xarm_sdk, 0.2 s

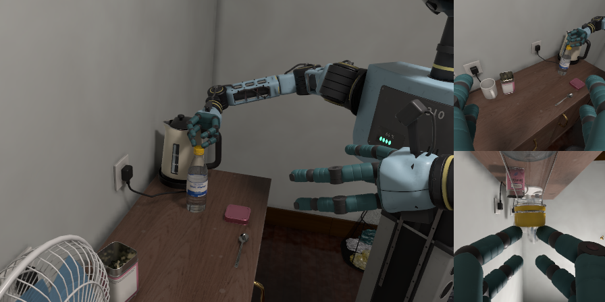R 333 -499 243, 70 64 -31, -67 74 0, 14, tips 18 -15 131, 19 15 131, -19 14 131, -19 -15 131. L 481 89 449, 15 -92 -35, -99 -17 1, 112, tips 19 66 131, 19 -66 131, -19 -66 131, -19 66 131. Camera 864 367 679, -54 -73 -42, -82 56 8
right.set_servo_cartesian([332.9, -499.4, 243.1, 179.2, 72.1, -138.3])
right.set_gripper_position(103)
right.move_thumb(18.5, -14.7, 131.1)
right.move_index(18.6, 15.0, 131.3)
right.move_middle(-18.6, 14.4, 131.0)
right.move_ring(-18.6, -14.8, 131.1)
left.set_servo_cartesian([480.8, 88.6, 448.8, 178.5, -69.2, -79.0])
left.set_gripper_position(850)
left.move_thumb(18.6, 66.1, 131.0)
left.move_index(18.6, -66.2, 131.0)
left.move_middle(-18.6, -66.2, 131.0)
left.move_ring(-18.6, 66.2, 131.0)

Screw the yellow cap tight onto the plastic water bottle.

right.set_servo_cartesian([333.5, -498.7, 237.4, 179.2, 72.1, -138.4])
right.set_gripper_position(108)
right.move_thumb(18.5, -15.0, 131.6)
right.move_index(18.6, 15.4, 131.4)
right.move_middle(-18.6, 14.7, 131.1)
right.move_ring(-18.6, -15.2, 131.2)
left.set_servo_cartesian([480.7, 88.7, 448.8, 178.3, -69.3, -78.8])
